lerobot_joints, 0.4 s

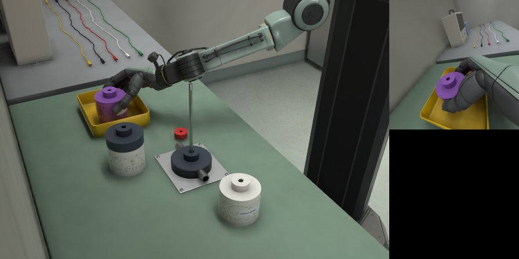R joints 42 16 56 -64 -25 141, 546 -501 881, 74 -34 -58, -42 -91 0, 83, tips 19 4 149, 27 106 150, 5 108 150, -17 103 145. Torso joints 811. Camera 1242 374 1516, -64 -52 -56, -63 78 0
{"j1.pos": 42.3, "j2.pos": 15.6, "j3.pos": 55.6, "j4.pos": -63.7, "j5.pos": -24.8, "j6.pos": 140.6, "grip.pos": 72, "thumb_x.pos": 19.3, "thumb_y.pos": 4.4, "thumb_z.pos": 149.2, "index_x.pos": 27.4, "index_y.pos": 105.6, "index_z.pos": 149.9, "middle_x.pos": 4.9, "middle_y.pos": 107.7, "middle_z.pos": 149.8, "ring_x.pos": -16.7, "ring_y.pos": 102.6, "ring_z.pos": 145.0, "t1.pos": 811.3}

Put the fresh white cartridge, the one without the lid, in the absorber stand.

{"j1.pos": 42.6, "j2.pos": 9.0, "j3.pos": 73.1, "j4.pos": -46.3, "j5.pos": -30.9, "j6.pos": 120.9, "grip.pos": 92, "thumb_x.pos": 19.2, "thumb_y.pos": -7.5, "thumb_z.pos": 148.8, "index_x.pos": 27.4, "index_y.pos": 120.0, "index_z.pos": 150.0, "middle_x.pos": 4.9, "middle_y.pos": 120.4, "middle_z.pos": 149.8, "ring_x.pos": -16.7, "ring_y.pos": 118.7, "ring_z.pos": 145.1, "t1.pos": 811.3}
